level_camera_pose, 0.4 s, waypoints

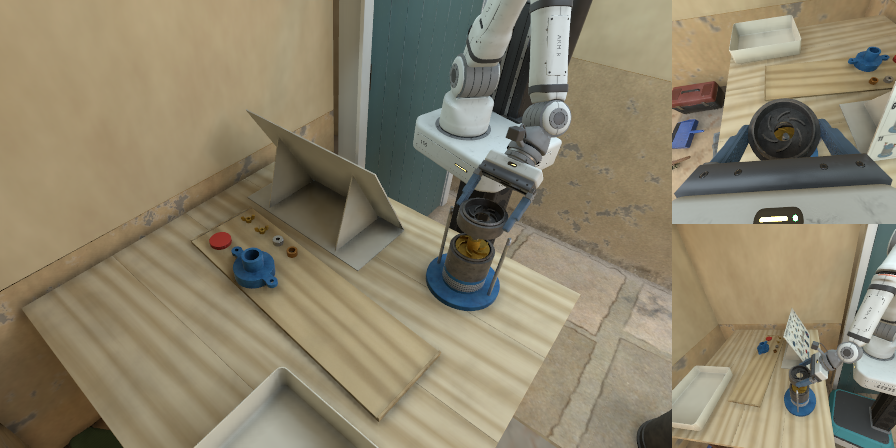R 302 568 655, -54 65 -53, -70 0 72, 96. Base. Camera 778, 0 67 74, 100 0 0
R576642414446565447430500572096 B500500500

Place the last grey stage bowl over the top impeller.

R575655413446565447430500572086
